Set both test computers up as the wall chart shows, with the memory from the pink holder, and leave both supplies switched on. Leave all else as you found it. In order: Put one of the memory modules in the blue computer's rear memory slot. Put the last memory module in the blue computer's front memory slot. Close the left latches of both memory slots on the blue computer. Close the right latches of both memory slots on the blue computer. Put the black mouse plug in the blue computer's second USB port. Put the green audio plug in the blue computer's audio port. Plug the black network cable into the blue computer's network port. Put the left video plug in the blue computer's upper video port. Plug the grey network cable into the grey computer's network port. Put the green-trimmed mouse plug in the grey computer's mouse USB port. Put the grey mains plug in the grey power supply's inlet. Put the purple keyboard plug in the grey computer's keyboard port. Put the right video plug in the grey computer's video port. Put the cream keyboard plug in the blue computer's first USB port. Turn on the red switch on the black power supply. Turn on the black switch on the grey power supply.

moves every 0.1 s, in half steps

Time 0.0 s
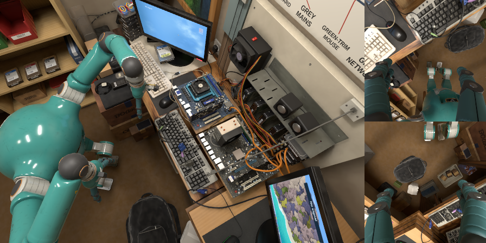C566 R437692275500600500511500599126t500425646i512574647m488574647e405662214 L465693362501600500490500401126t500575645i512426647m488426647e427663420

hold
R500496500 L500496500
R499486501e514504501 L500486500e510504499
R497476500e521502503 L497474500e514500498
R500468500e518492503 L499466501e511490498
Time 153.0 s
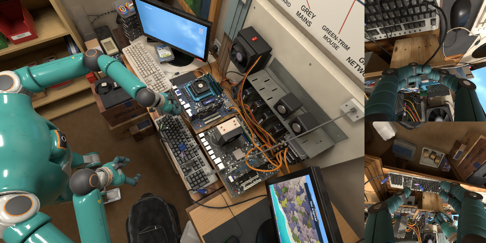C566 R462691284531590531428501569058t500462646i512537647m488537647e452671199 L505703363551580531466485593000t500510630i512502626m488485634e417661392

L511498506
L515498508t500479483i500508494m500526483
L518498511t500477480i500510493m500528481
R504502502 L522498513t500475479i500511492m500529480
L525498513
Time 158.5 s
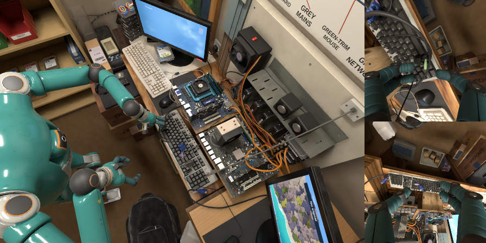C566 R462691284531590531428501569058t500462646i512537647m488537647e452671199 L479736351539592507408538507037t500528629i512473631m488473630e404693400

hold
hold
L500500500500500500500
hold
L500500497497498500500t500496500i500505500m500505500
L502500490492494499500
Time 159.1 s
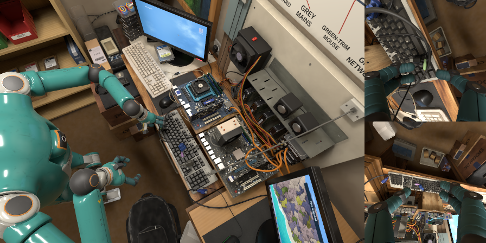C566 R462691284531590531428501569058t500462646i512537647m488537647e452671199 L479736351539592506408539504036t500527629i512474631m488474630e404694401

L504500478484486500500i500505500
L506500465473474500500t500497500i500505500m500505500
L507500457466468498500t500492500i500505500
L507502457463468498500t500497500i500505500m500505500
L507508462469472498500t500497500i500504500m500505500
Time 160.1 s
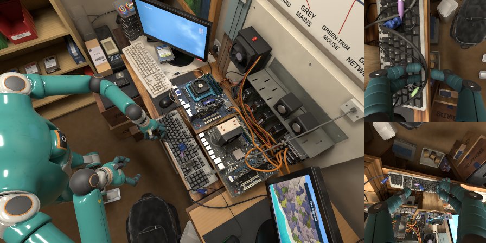C566 R462691284531590531428501569058t500462646i512537647m488537647e452671199 L482741337542590486414534461015t500518629i512485630m488485630e402705393

hold
Lt500496501m500504501
Lt500499500i500500501m500500501
Lt500499499i500502499m500501499
L500500500499500501500t500499500i500501500m500501500
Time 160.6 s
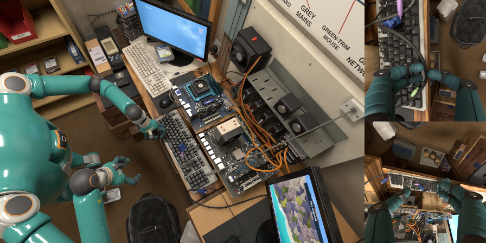C566 R462691284531590531428501569058t500462646i512537647m488537647e452671199 L482741337542590486414534462007t500513629i512489631m488489631e402705393

Lt500499499i500502499m500502499
Lt500497499i500503499m500503499
Lt500499500i500501500m500500501
Lt500498499i500502499m500501499
Lt500500501i500499501m500499501
L499498501
L494498502500504500500
L487498506500506500500i500499500
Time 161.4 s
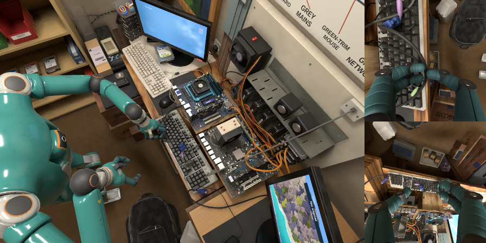C566 R462691284531590531428501569058t500462646i512537647m488537647e452671199 L481741337541590485414533462003t500511629i512491631m488490631e402705394

L480494510500508500500
L474494513500512500500
L471500512500512500500
L472506514500512500500
L474512513500512500500
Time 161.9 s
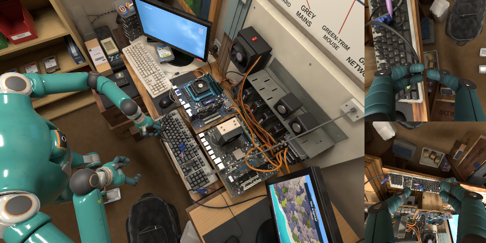C566 R462691284531590531428501569058t500462646i512537647m488537647e452671199 L475740340540590481410534471004t500511629i512490630m488490631e396706400

L478514511500510500500
L484512509500508500500
L491508505
L496502501500502500500
hold
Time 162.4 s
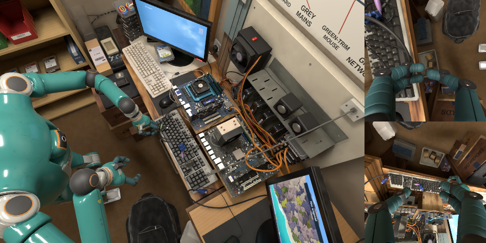C566 R462691284531590531428501569058t500462646i512537647m488537647e452671199 L471743342539590478409534477004t500511629i512490630m488490631e393707403

L500500500
Le503492503
hold
hold
L501492499t500507500i500493500m500493500
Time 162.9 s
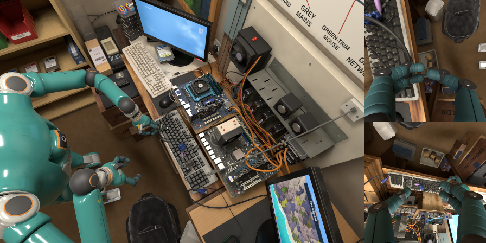C566 R462691284531590531428501569058t500462646i512537647m488537647e452671199 L471743342539590478409534477004t500511629i512490630m488490631e393706404

L506480495t500508500i500492500m500492500
L515470490500496500500i500493500
L523468487499490501500t500501500i500498500m500499500
L536478484500482500500
L544494483500478500500m500501500
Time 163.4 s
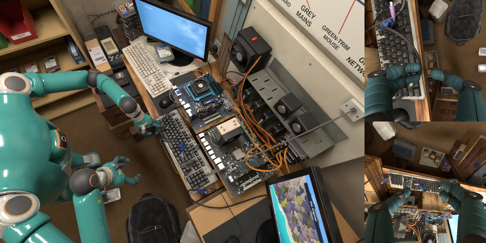C566 R462691284531590531428501569058t500462646i512537647m488537647e452671199 L476736339540590481411534470017t500518629i512483630m488484631e399703399

L539512487500482500500
L529524490500488500500
L516526494
L506522498
L501514499
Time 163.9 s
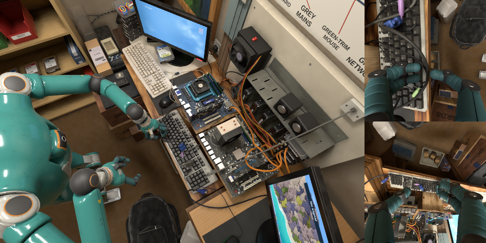C566 R462691284531590531428501569058t500462646i512537647m488537647e452671199 L483741337541590485414533461016t500517629i512484630m488484631e402705393

hold
hold
Lt500496500i500504500m500504500
Li500505500m500505500
Lt500496500m500505500
Lt500496500i500505500m500505500
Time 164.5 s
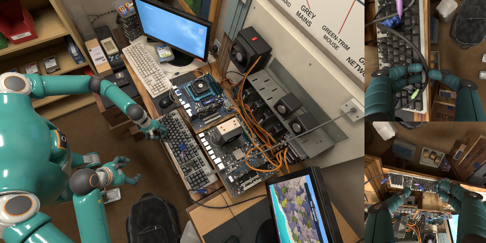C566 R462691284531590531428501569058t500462646i512537647m488537647e452671199 L483742337542590485414533462008t500513629i512488630m488488631e402705393

Li500505500m500505500
Lt500497500i500505500m500505500
Lt500496500i500505500m500505500
Lt500495500i500506500m500505500
Lt500497499i500506499m500506499
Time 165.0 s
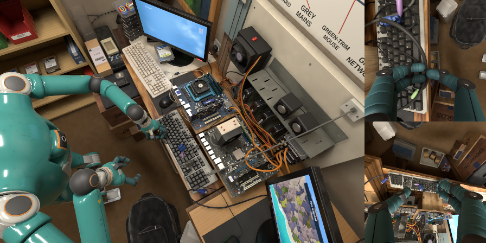C566 R462691284531590531428501569058t500462646i512537647m488537647e452671199 L483742337542590485414533462001t500511631i512492632m488494631e402705393

Lt500500498i500507498m500506499
Lt500496497i500504497m500503498
Lt500492495i500506496m500505496
Lt500488493i500507494m500506494
hold
